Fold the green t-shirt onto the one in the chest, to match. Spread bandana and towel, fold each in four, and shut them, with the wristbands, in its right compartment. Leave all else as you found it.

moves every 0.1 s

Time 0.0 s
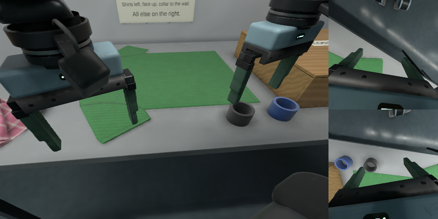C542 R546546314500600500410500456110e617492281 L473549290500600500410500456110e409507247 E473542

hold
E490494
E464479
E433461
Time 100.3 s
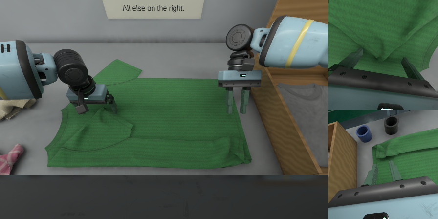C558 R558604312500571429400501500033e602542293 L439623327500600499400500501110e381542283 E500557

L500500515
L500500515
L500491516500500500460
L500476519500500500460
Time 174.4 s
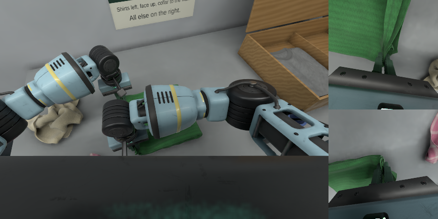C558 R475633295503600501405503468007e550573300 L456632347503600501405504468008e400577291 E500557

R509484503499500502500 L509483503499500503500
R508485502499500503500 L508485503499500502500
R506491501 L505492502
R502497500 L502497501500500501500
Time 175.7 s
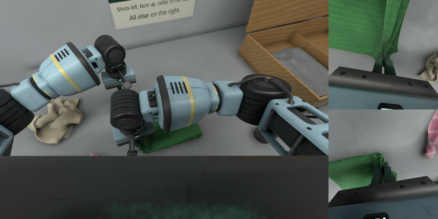C558 R479627296500600500405500468007e555571302 L460626348500600500405500468008e404575294 E500557

hold
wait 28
R505487501 L506487503
R510474503 L511474505
R512469505 L514468505
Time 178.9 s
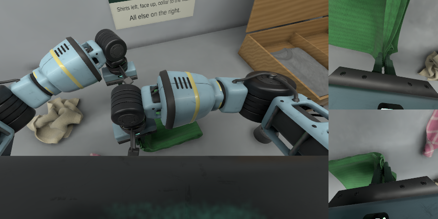C558 R480623297500600500405500468007e557568303 L462622349500600500405500468008e406572296 E500557

R513470505e511482506 L513470504
R512469505e510481506 L513469505500499499500
R512469504e510483505 L512469506
R512470504e509484504 L513470505e512479511
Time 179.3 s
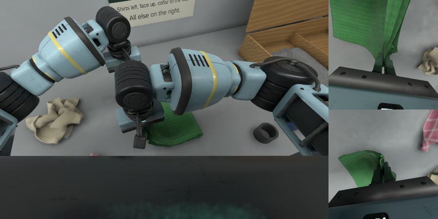C558 R486608299500600500405499468007e562561305 L468607351501600500405501468008e411567300 E500557

R512470505500500499500e509481504 L513470505e509473510
R511471504500498499500e508472504 L509470504500498499500e505475507
R511473504501496498500e507469504 L503472502500496498500e500479505
R510474505501496497500e506470503 L501473502501496498500e497479503
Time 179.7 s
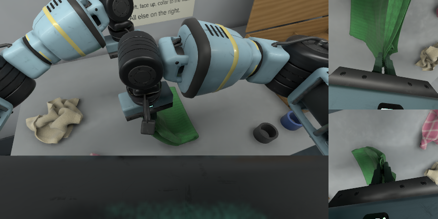C558 R491595301501600501406501465007e566550307 L472594353502600500406502465008e413556303 E500557

R510474505500496497500e506468502 L501473502501496498500e497481503
R510473505501495498500e507470500 L502472502501495498500e498480502
R511473505501495498500e506476499 L503473501501495498500e498478501
R510473505501496497500e506471498 L503472501501496498500e499479501
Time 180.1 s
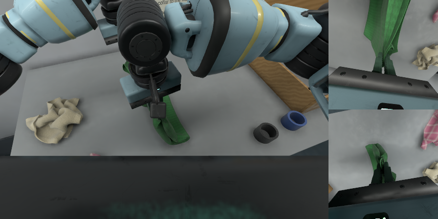C558 R495583303504600502409505459007e569537307 L473582353505600502409505458008e412547304 E500557

R510474505501496497500e506470497 L502473502501496498500e499480501
R510473505501495498500e507472496 L502473502501495498500e499478500
R510474505501495498500e507470494 L501473501501495498500e499481499
R509477506501492497500e504475494 L497477498502493497500e493489497
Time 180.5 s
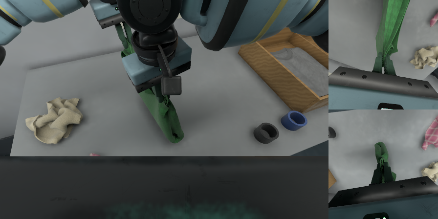C558 R500571305507600504412508453007e572524305 L473570354507600504412508452007e412538304 E500557

R507481507502490497500e502482495 L492481496503490497500
R506483508502489497500e502483495 L489484495503488497500
R506484508502488496500e502480494 L490483495502488497500
R507484508503488496500e502479493 L490483494502489497500
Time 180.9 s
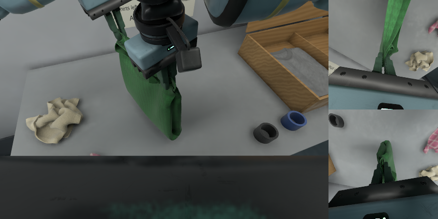C558 R503564309511599508422514440007e573516303 L470562352511599509422514439007e406535302 E500557

R507483508503489496500e504479492 L490482494503489497500
R506482507503489497500e503479491 L489482494503489497500e484489492
R506483508502488497500e503485493 L489484494502489497500e484486491
R505484509503488497500 L491484494503489497500e486487491
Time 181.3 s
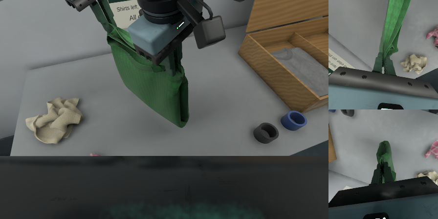C558 R506556312513598515434520428007e574507299 L465555349514598515434520427007e399531299 E500557

R504485511503489498500 L492485493503488498500
R504487511503489498500e503488494 L493487492502488498500
R504487511503488498500e504484492 L493486493503489498500
R503485510503488498500e504487493 L492485493503489498500
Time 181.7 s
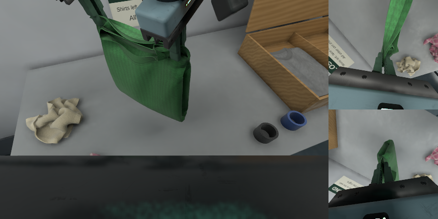C558 R507550317513597521448525418007e576503297 L462549346514597522449526418007e395528296 E500557

R503485510503489498500 L492485492503489498500
R503487511503489498500 L492487492502489499500
R503486512503488498500 L493487493503489499500
R502486513503488498500 L495486493504488499500e493490494
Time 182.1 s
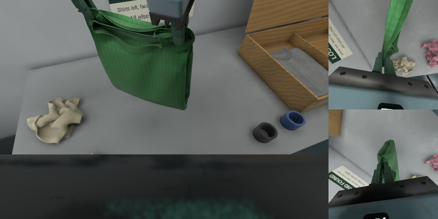C558 R509545323511595528464530412007e578501296 L458543344512595528464531412007e391526294 E500557

R502488513504488499500 L496487492504488499495e493484492
R501489513504488499500e506498497 L497488491503488499500e495487493
R501486513505488499500 L497487491504488499500e497488494
R501489514504488499500 L497490491504488500500e498490495
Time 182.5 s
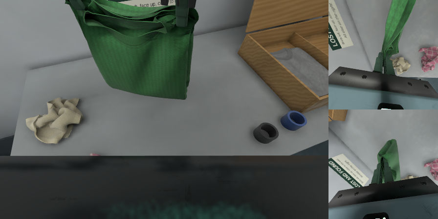C558 R509538328507593535481536409007e580500294 L457537339507593536481536409005e389519290 E500557

R501490514504488499500 L497489492504488500500e499486494
R500488514504488500500 L497487492504488499500e497483491
R500490513504488500500 L497490492503489499500e498487493
R500493508 L498493495502493499500e498494496
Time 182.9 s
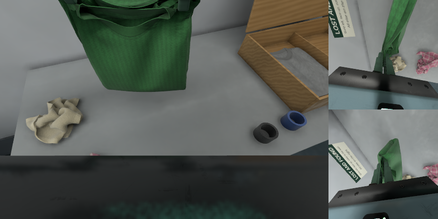C558 R510534334501591542497542409007e582500294 L455532336501591542498542409005e388513287 E500557

R501498502501498499500 Le499499499
hold
hold
hold
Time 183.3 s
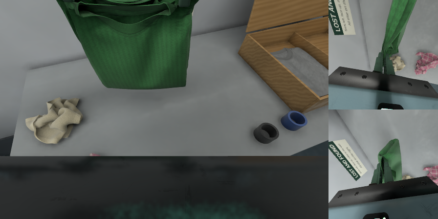C558 R510533334501591542499542409007e582500294 L455531335501591542500542409005e388513286 E500557

R500500500
L501499500
hold
hold
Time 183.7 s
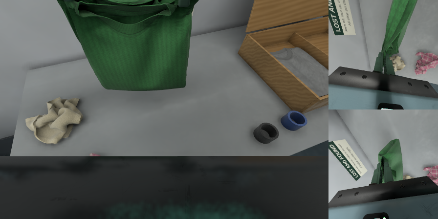C558 R510533335501591542499542409007e582500294 L455531335501591542500542409005e388512287 E500557

hold
hold
E502497
E508480
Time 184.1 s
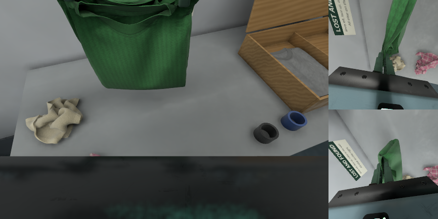C557 R510533335501591542499542409007e582500294 L455531335501591542499542409005e388512287 E500557

E517457
E523443
E520449
hold
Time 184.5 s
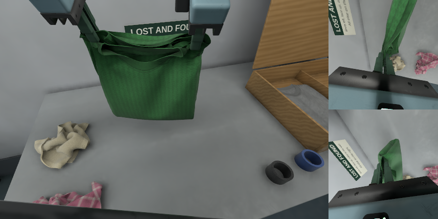C546 R518537331504591542492542410007e587504284 L464535335504591542492542410005e393516293 E505546

hold
hold
hold
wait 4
B500499500
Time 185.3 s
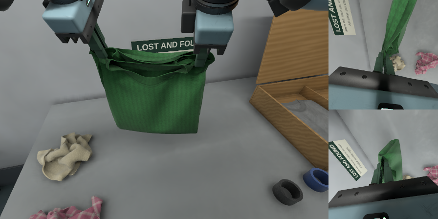C543 R520538330505591542490542410007e588505282 L466536335505591542491542410005e394517294 E506543

B500497501
B500495501
B500494501
B501493501
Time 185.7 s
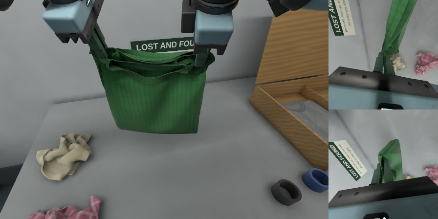C543 R520538330505591542490542410007e588505282 L466536335505591542491542410005e394517294 E506543

B501491501
B501490502
B500488502
L500499499 B500487502
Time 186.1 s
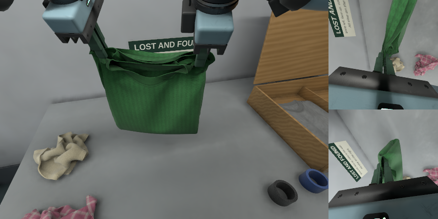C543 R520538330505591542490542410007e588505282 L466536335505591542491542410005e394517294 E506543

B501485502
B501484503
L500500501500499500500 B501483503
B501482503
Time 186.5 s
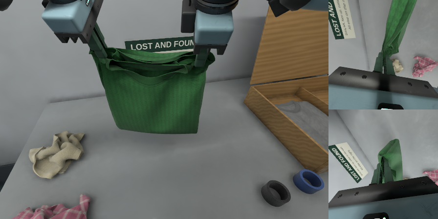C543 R520538330505591542490542410007e589505282 L466536335505591542491542410005e395517294 E506543

B501480504
B501478504
L501500500 B501477504
B501476504
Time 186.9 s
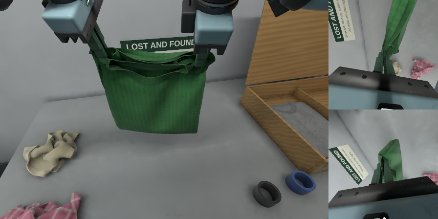C543 R520538330505591542490542410007e588505282 L465536335504591542491542410005e394517294 E506543

B502475504
B502474504
B502473505
B501472505
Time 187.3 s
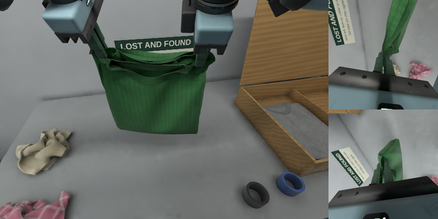C543 R520538330505591542490542410007e588505282 L466536335504591542491542410005e394517294 E506543

B501471505
B502470505
B502469506
B502467506
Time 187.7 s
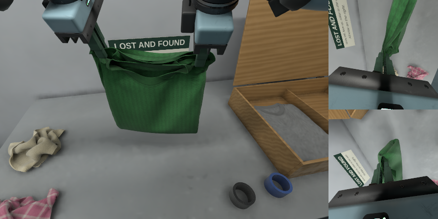C543 R520538330505591542490542410007e588505282 L466536335504591542491542410005e394517294 E506543

B502466506
B502466506
B502466506
B502465506
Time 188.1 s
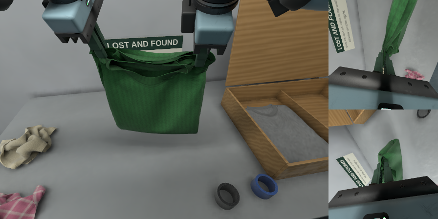C543 R520538330505591542490542410007e588505282 L466536335504591542491542410005e394517294 E506543

B502463506
B502463506
B502462506
B502462507
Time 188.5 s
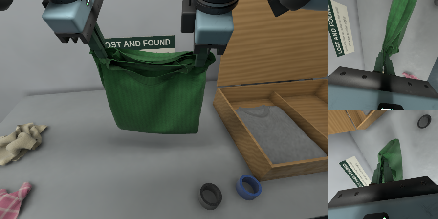C543 R520538330505591542490542410007e588505282 L466536335504591542491542410005e394517294 E506543

B502462507
B502461507
B502460507
B502460507
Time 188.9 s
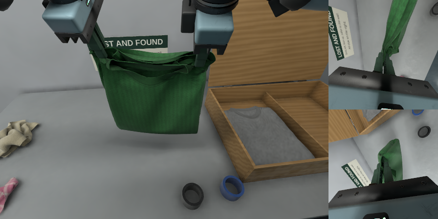C543 R520538330505591542490542410007e588505282 L466536335505591542491542410005e394517294 E506543

B502460507
B502460507
B503459507
B503459507
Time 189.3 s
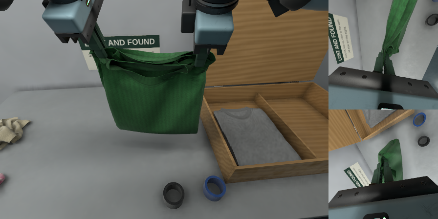C543 R520538330505591542490542410007e590505282 L466536335504591542491542410005e396517294 E506543

B502459507
B502460507
B502460507
B502459507
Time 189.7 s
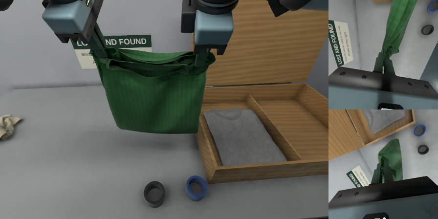C543 R520538330505591542490542410007e588505282 L466536335504591542491542410005e394517294 E506543

B502459507
B503460507
B503460506
B502460506
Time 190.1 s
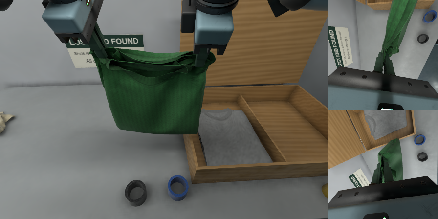C543 R520538330505591542490542410007e588505282 L466536335504591542491542410005e394517294 E506543

B502461507
B502461507
B502461507
B502462507
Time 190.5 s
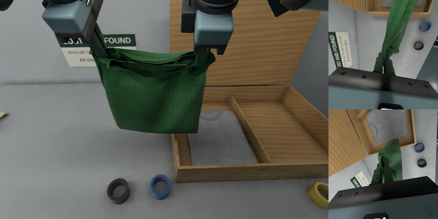C543 R520538330505591542490542410007e590505282 L466536335504591542491542410005e396517294 E506543

B502463506
B502463506
B502464506
B502465506
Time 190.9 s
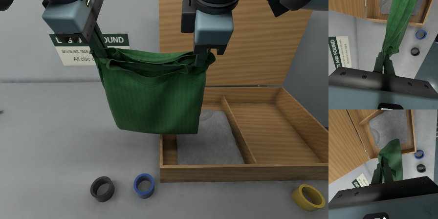C543 R520538330505591542490542410007e588505282 L466536335504591542491542410005e394517294 E506543

B502465506
B502466506
B502467506
B502468506
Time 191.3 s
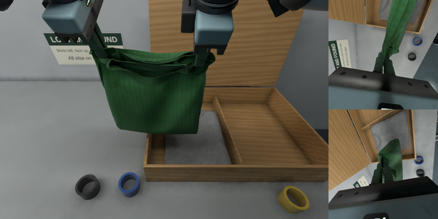C543 R520538330505591542490542410007e589505282 L466536335504591542491542410005e396517294 E506543

B502469505
B502470505
B501471505
B501472505
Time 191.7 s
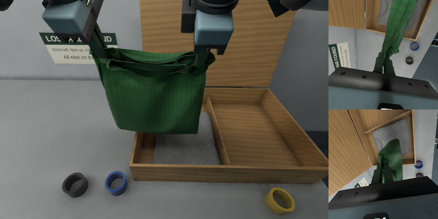C543 R520538330505591542490542410007e589505282 L466536335504591542491542410005e396517294 E506543

B501473505
B502474505
B502475504
B501477504
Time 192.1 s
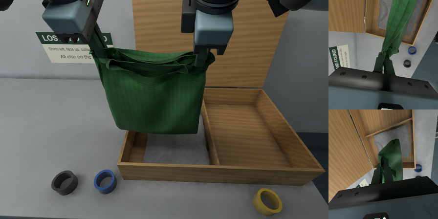C543 R520538330505591542490542410007e589505282 L466536335504591542491542410005e395517294 E506543

B501478504
B501479503
B501480503
B501482503
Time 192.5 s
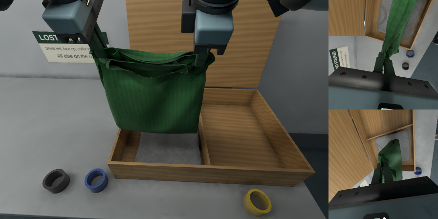C543 R520538330505591542490542410007e589505282 L466536335504591542491542410005e395517294 E506543

B501483503
B501484503
B501486503
B501487502
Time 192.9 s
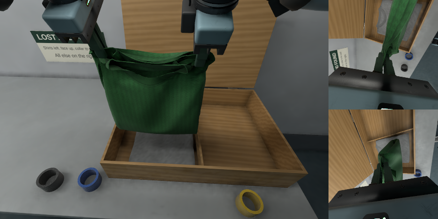C543 R520538330505591542490542410007e588505282 L466536335504591542491542410005e394517294 E506543

B500489502
B500490502
B500492501
B501493501
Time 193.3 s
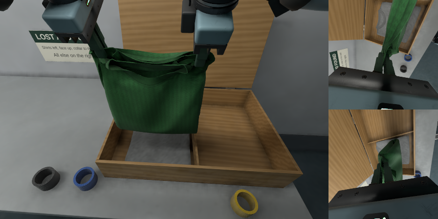C543 R520538330505591542490542410007e588505282 L466536335504591542491542410005e394517294 E506543

B501494501
B500496501
B500498500
hold
